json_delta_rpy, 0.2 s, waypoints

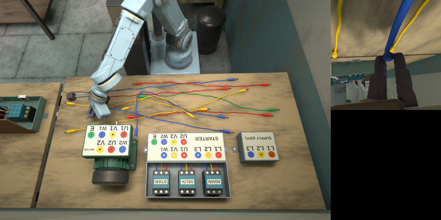R -308 -441 59, -53 -32 -79, 52 -85 0, 10. Base. Camera 13 -753 779, -3 40 -92, 100 -1 -4

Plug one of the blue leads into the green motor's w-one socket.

{"arm": {"position": {"x": -8.3, "y": 5.5, "z": 19.6}, "rotation": {"roll": 2.6, "pitch": -4.3, "yaw": -8.1}, "grip": 0.00}}
